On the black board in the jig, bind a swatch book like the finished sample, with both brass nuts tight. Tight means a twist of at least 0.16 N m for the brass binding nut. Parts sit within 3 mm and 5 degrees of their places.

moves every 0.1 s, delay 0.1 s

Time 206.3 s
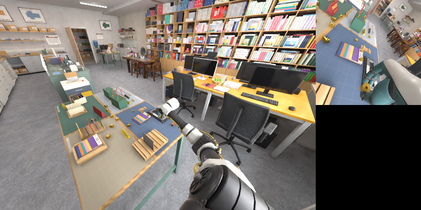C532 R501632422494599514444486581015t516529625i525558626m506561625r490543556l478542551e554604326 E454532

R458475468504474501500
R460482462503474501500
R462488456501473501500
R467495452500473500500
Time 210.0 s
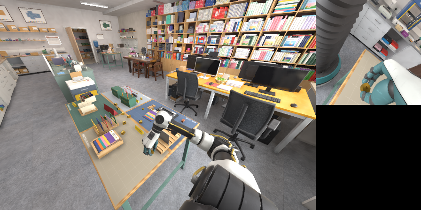C532 R491643347500600500430500429015t516529625i524558626m506561625r490543556l478542551e568602319 E454532

B526560496
B526559497
B524556497
B522551497
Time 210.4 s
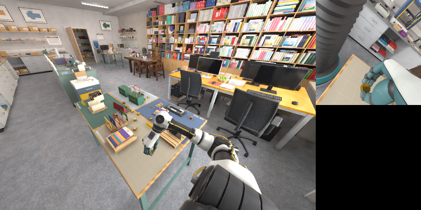C532 R491643347500600500430500429015t516529625i524558626m506561625r490543556l478542551e569601319 E454532

B519543497
B516536497
B511527498
B507517499
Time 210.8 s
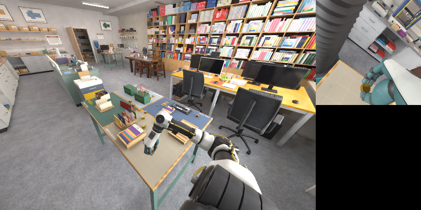C532 R492643348500600500430500429015t516529625i524558626m506561625r490543556l478542551e572601321 E454532

B504508500
B506506500
B515513500
B527523500
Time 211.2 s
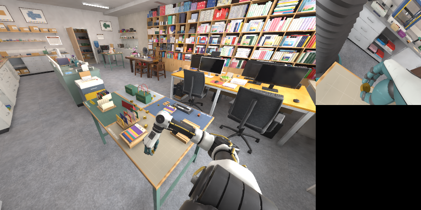C532 R490643347499600500430499429015t516529625i524558626m506561625r490543556l478542551e566601319 E454532

R490498498 B534529500
B534530500
B527524501
B516514501
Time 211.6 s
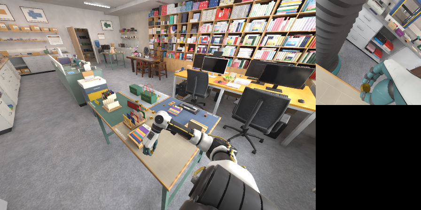C532 R491643347500600500430500429015t516529625i524558626m506561625r490543556l478542551e571603319 E454532

B507504497
B508500490
B517501480
B529503471
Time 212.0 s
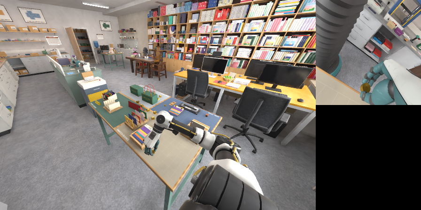C532 R491643347499600501430500429015t516529625i524558626m506561625r490543556l478542551e568600320 E454532

B538505464
B542506460
B544507457
B543506457
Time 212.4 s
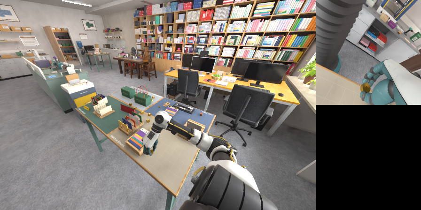C532 R491643347500600500430500429015t516529625i524558626m506561625r490543556l478542551e569602319 E454532

B539505460
B533503467
B525503476
B515502485
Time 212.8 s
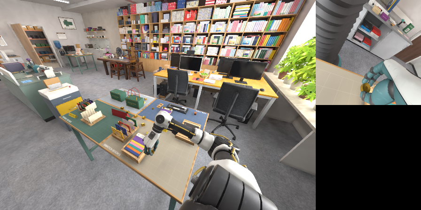C532 R492643347500600500430500429015t516529625i524558626m506561625r490543556l478542551e570601319 E454532

hold
hold
hold
hold
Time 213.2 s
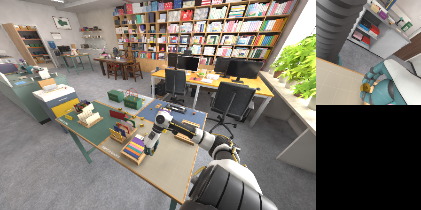C532 R491643347499600500430500429015t516529625i524558626m506561625r490543556l478542551e569601320 E454532

hold
hold
hold
hold
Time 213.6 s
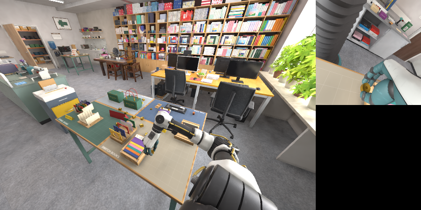C532 R491643347500600500430500429015t516529625i524558626m506561625r490543556l478542551e569601319 E454532

hold
R495501510
R490503522
R485505532
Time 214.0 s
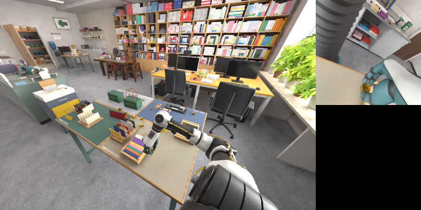C532 R490643350499600500430500429015t516529625i524558626m506561625r490543556l478542551e566603319 E454532

R483506537
R482507538
R482507538
R483506538
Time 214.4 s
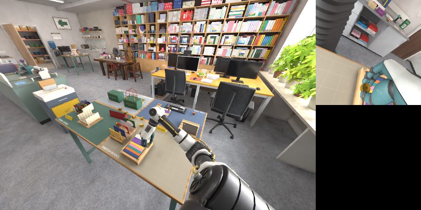C532 R484647364499600499430499429015t516529625i524558626m506561625r490543556l478542551e547612321 E454532

R484506538
R486505533
R488504526
R494501515
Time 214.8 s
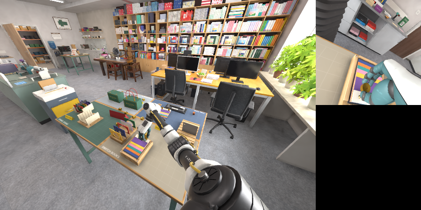C532 R478650379499600499430499429015t516529625i524558626m506561625r490543556l478542551e526610327 E454532

hold
hold
hold
hold
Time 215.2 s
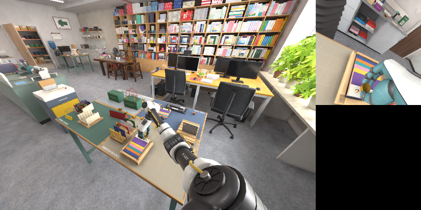C532 R477650382500600500430500429015t516529625i524558626m506561625r490543556l478542551e521607329 E454532

hold
R499498498
R499497498
hold
hold
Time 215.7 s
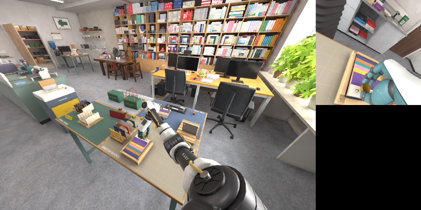C532 R477650382500600500430500429015t516529625i524558626m506561625r490543556l478542551e521607329 E454532

hold
R504503497
R507508497
R507510497
R504508498
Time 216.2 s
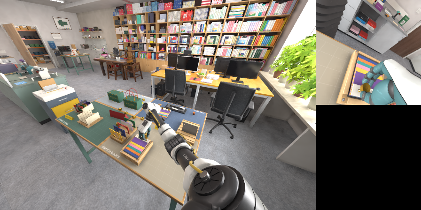C532 R478652381500600500430500429015t516529625i524558626m506561625r490543556l478542551e522608328 E454532

R501505499
R500503499
R500502498
R500502498
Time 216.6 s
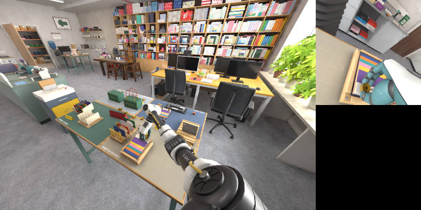C532 R479655382500600500430500429015t516529625i524558626m506561625r490543556l478542551e522608328 E454532

R500501498
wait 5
Rt503515496
R501498498
hold
hold
R500498498500513499500
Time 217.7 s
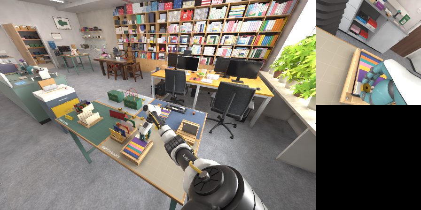C532 R479656381500600500430500429015t515529625i524558625m506561625r490543556l478542551e522608328 E454532

R500498498500528499500
R501498498500542500500
R501498498501550501500
R500498498500552501500
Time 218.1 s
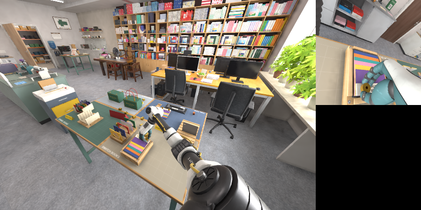C532 R479656381501600500410501456015t515530625i524558625m506561625r490543556l478542551e533613324 E454532

R500498498500552501500
R499498499500551500500
R499498499501550500500t505514497i498491498m500492497
R499498499501551500500
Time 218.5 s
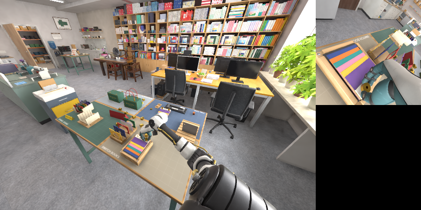C532 R478656382501600500403501526015t515530625i525558626m506562625r490543556l478542551e548618314 E454532

R500498499501554500500
R500498499500555500500
R500498499500557500500
R500499499501558499500
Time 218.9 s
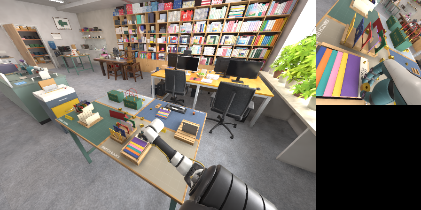C532 R478656382499600499454500589015t516530625i525559627m507562625r490543556l478542551e536631299 E454532

R500499499501558499500
R500498499500558499500
R500498499500559499500
R500498499500556499500
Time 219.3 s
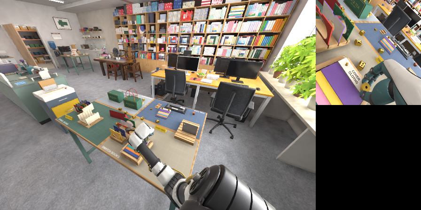C532 R479656383499600500532501595015t517530625i525559627m507561625r490543556l478542551e513631296 E454532

R500498499500548499500
R500498498500535499500t502514495i497491496
R500498498500520499500
hold
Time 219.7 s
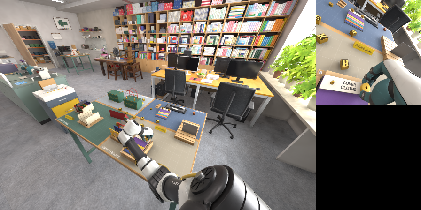C532 R479656383500600501580500560015t517530625i524558626m507561625r490543556l478542551e502626301 E454532

hold
hold
R500498498500490500500t501510498i499494498m500496498
R500498498500477500500t500502500i500498500m500499500
